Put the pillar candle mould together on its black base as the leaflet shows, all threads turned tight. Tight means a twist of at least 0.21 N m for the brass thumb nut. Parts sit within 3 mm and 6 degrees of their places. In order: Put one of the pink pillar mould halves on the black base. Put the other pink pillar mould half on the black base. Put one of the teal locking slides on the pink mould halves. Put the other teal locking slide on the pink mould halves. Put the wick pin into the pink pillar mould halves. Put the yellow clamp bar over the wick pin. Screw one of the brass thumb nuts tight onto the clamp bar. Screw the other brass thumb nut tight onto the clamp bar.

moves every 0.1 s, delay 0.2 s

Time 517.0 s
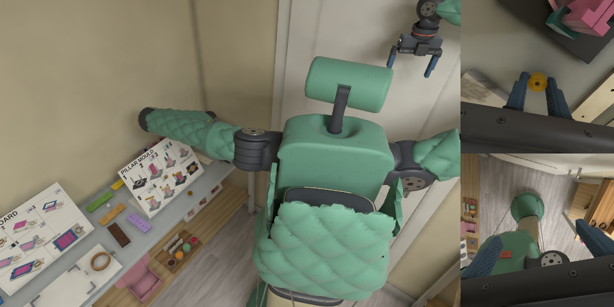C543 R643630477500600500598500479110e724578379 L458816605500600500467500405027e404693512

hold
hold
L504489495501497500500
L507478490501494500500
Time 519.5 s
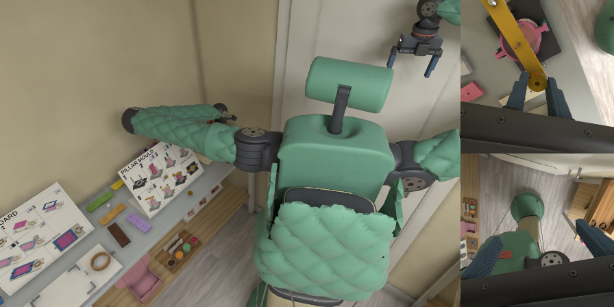C543 R643630477500600500598500479110e724577379 L476789581500600500510500401027e394684499

L501500498500526500500
L501499498500527500500
L501500499500527500500
L501501499500527500500e503498506
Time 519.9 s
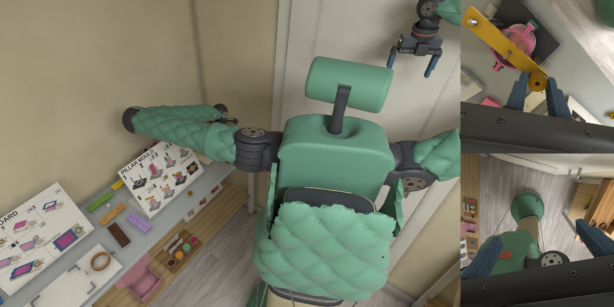C543 R643630477500600500598500479110e724577379 L476789581500600500477500403027e394684499

L501501499500526500500
L501500499500526500500
L501500498500527500500
L501500498500526500500
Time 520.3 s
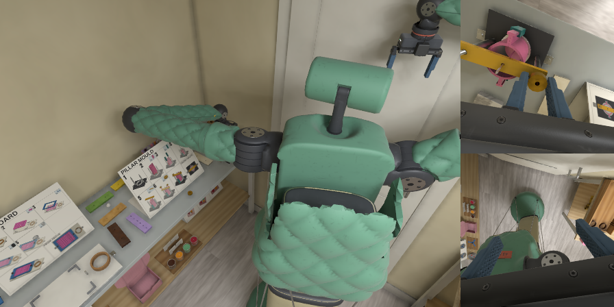C543 R643630477500600500598500479110e724577379 L476790581500600500440500420027e395683500

L501500498500527500500
L501500498500526500500
L501500498500527500500
L501500498500526500500e503497506
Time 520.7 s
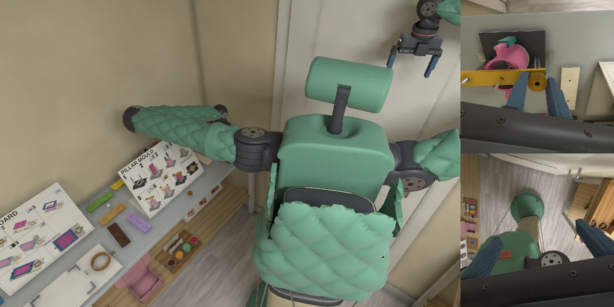C543 R643630477500600500598500479110e724577379 L476791581500600500414500450027e395683500

L501500498500528500500
L501500498500537500500
L501500498500547500500
L501500498500551500500
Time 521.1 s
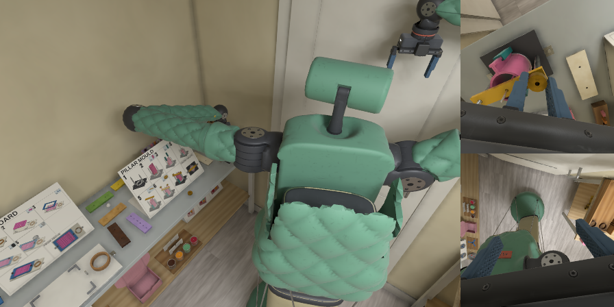C543 R644630477500600500598500479110e724578379 L476791581500600500401500490027e395682500

L501500498500551500500
L501500498501552500500e503498505
L501500498501552500500
L501500498500552500500
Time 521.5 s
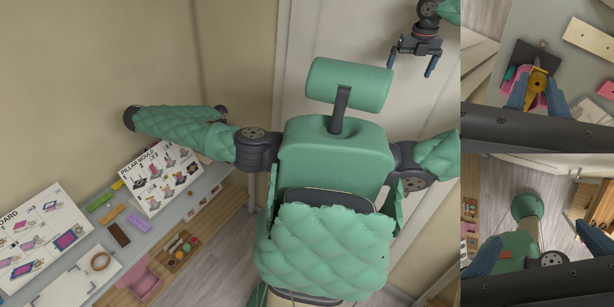C543 R643630477500600500598500479110e724577379 L476791581500600500427500568027e395682500

L501500498500552500500
L501500498500553500500e503500505
L501500498500553500500
L501500499500552500500
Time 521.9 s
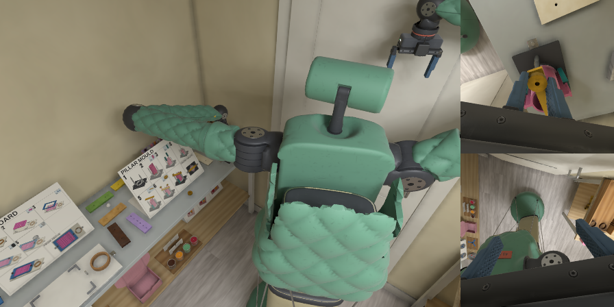C543 R643630477500600500598500479110e724577379 L477791581501600501486499599027e395682501

L501500499500551501500e504498507
L501500499500552501500
L501500499500552500500
L501500499500553500500
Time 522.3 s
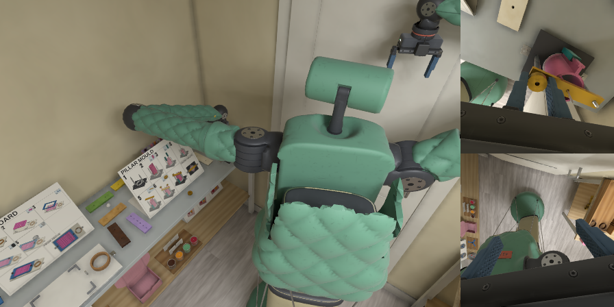C543 R643630477500600500598500479110e724577379 L476791581500600500560500580027e396681502

L501500499500552500500e503497506
L501500499500552500500
L501500499501552500500
L501500499501552500500
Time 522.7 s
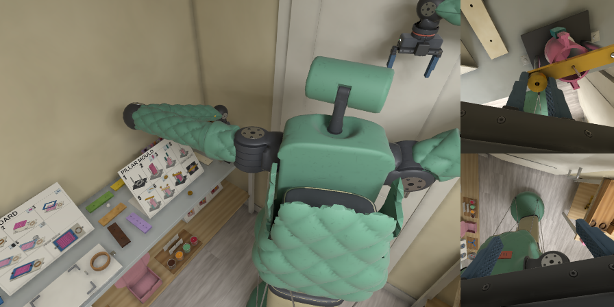C543 R643631477500600500598500479110e724577379 L476791581500600500599500514027e396680502

L501500499500549500500
L501500499500530500500
L501500499500512500500
hold
